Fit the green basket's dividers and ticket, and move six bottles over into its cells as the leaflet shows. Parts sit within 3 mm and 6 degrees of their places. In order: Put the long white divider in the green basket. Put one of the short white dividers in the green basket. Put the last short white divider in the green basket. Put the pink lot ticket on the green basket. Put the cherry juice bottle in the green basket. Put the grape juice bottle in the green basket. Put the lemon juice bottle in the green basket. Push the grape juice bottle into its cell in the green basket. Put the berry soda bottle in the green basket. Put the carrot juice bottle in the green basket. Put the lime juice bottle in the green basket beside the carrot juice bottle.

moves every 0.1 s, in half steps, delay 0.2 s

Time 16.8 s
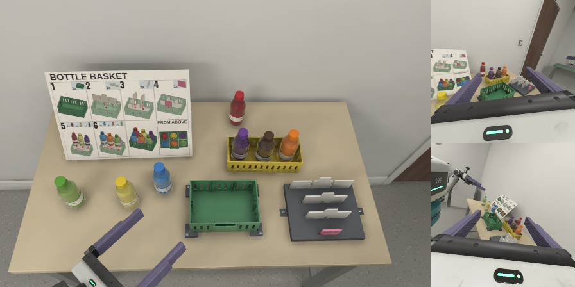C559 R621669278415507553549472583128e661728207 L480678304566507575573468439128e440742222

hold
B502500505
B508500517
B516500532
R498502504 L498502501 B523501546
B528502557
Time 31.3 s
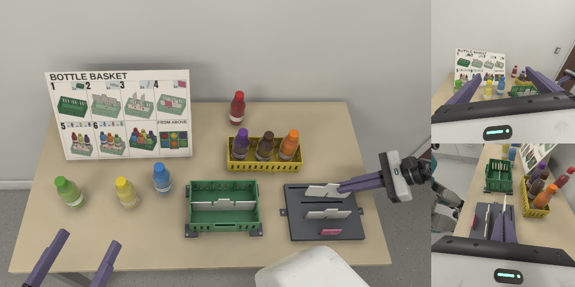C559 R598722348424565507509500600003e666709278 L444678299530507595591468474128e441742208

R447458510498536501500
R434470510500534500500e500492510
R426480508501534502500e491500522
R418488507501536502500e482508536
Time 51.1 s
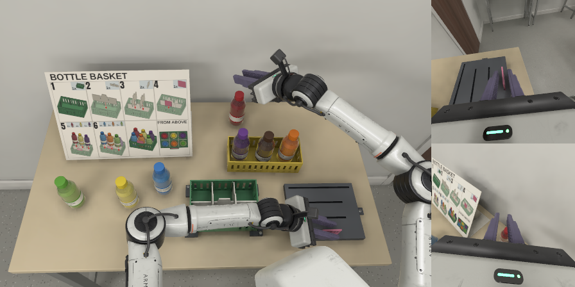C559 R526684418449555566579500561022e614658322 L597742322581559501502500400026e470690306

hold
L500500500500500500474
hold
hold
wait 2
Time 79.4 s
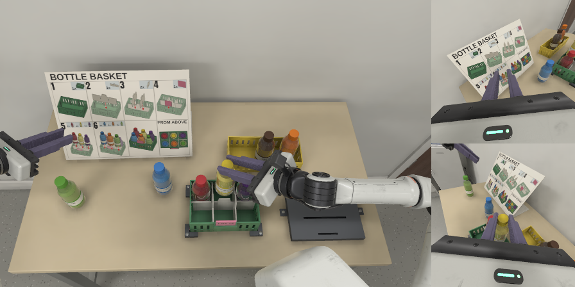C559 R515697352431553549558500581029e636669317 L411694371550552570581501442022e409677258

R502550499
R500556497
R500556500e498528501
R500544500
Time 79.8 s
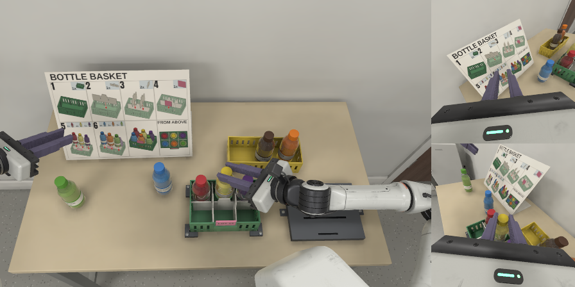C559 R515708352431553549558500581029e636675317 L411694371550552570581501442022e409677258

R502528499
R502518499
R500512500500500500517
hold
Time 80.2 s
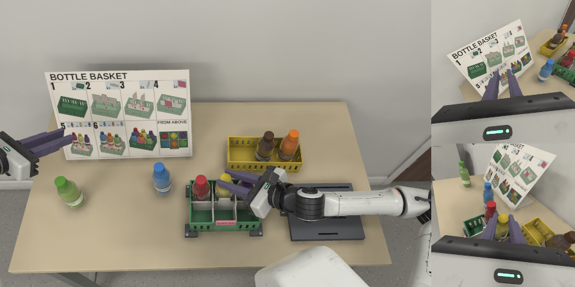C559 R515717352431553549558500581029e636681317 L411694371550552570581501442022e409677258

hold
hold
hold
hold
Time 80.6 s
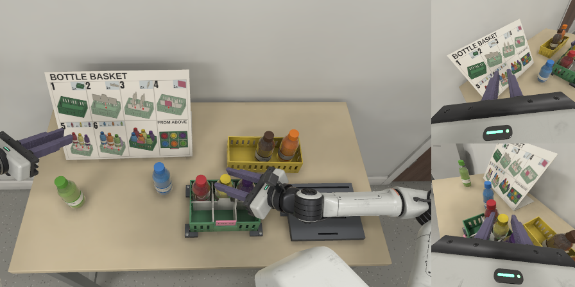C559 R514718352431553549558500581046e636682317 L411694371550552570581501442022e409677258

R505488496
R510474493500502500510
R504458489
R490450487500502500500
R455468497500506497500e442472526
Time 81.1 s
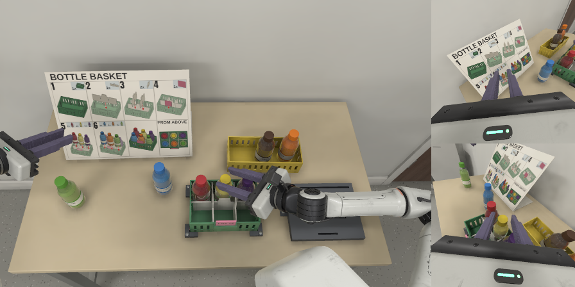C559 R516714351431553550559500581046e637681317 L411693371550552570581501442022e409677258

R420496508500510497500e405488540
R405508514499510498500e389498536
R405510517499510498500e389500526
R405506520500510500500e386500516 Le499496498
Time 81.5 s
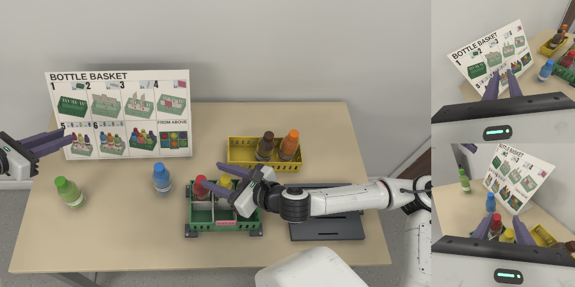C559 R503709351435554553563500578056e625676322 L411694371549552570581501442022e409677258

R406504521500510500500
R413500521500508500500
R423502518500506500500
R444500515500504500500
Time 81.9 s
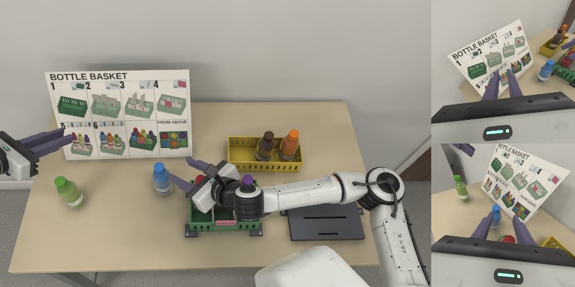C559 R482710355439555557569500573056e601676326 L411693371550552570581501442022e409677258

R467498510
R485498506501502502500
R494500502
hold
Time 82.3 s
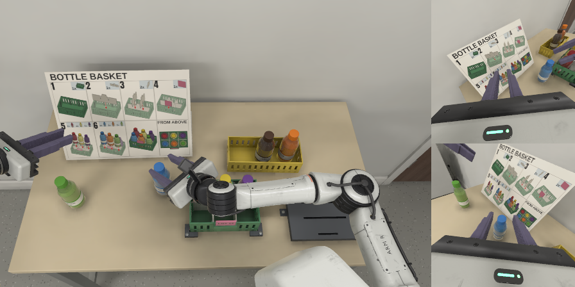C559 R472710358441556559571499571056e586676325 L411694371549552570581501442022e409677258

hold
R516498498500500500494
R534496495
R557492489e555488506
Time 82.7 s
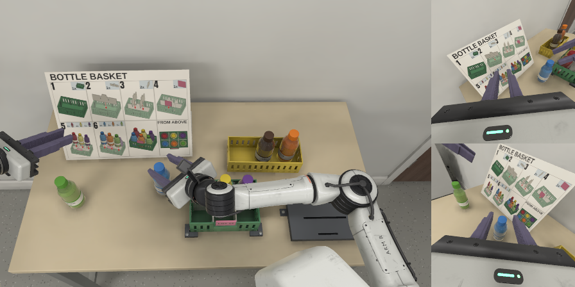C559 R471710358441555559571499571056e585676324 L411694371550552570581501442022e409677258

R579490485499498498500
R595492483
R602492483
R606496485499498498500e606496487
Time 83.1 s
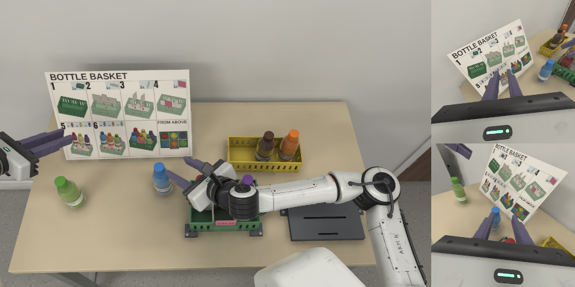C559 R486708356441555559570499571050e598675326 L411694371550552570581501442022e409678258

R606498485e614494478
R606502485497498500500e611500468
R606506485496498498500e611506458
R603510487498496497500e608506448
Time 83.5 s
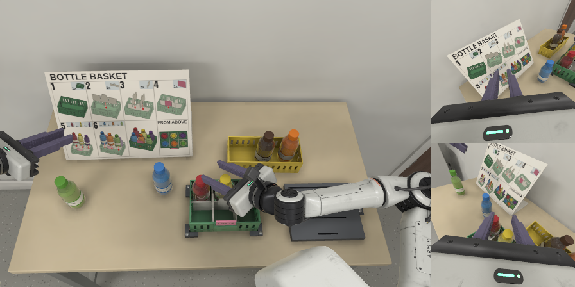C559 R510707352440555558569500572050e621674323 L411693371550551570581501442022e409677258

R596518490e601508441
R557534502
R515544514
R494540515
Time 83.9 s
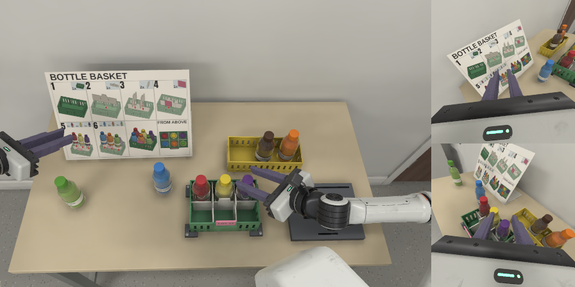C559 R531710349440556556568500573050e645676312 L411693371550552570581501442022e409677258

R492528509
R495512504
R498504501
hold
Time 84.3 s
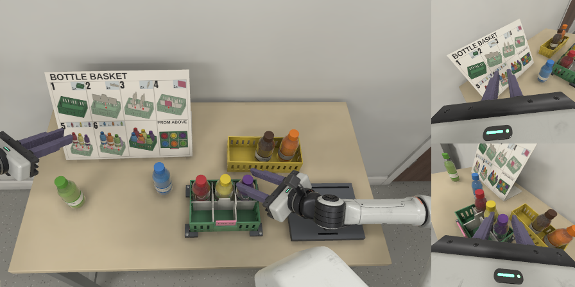C559 R530718352440557556568500573050e646681311 L411694371550552570581501442022e409677258

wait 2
R500500500500500500460
R500500500500500500460
R500500500500500500460
hold
R500500500500500500460
R500500500500500500490
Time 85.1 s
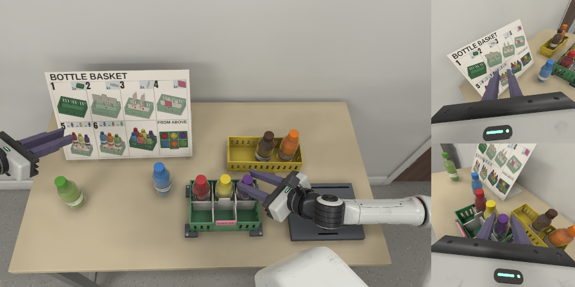C559 R530718352440557556568500573032e646681311 L411694371550552570581501442022e409677258

R500500500500500500490
R500496500500500500490
R500494500
R501494502
R504496505
R502500503
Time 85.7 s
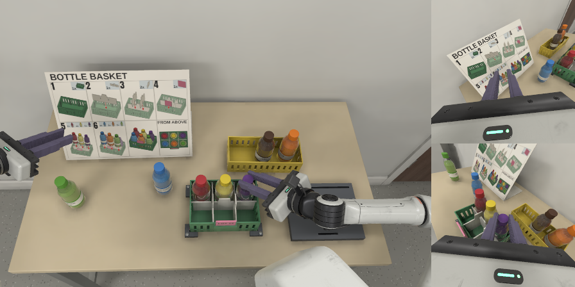C559 R530718352440557556568500573029e646681311 L411694371550552570581501442022e409677258

hold
R500502500
hold
R502500499
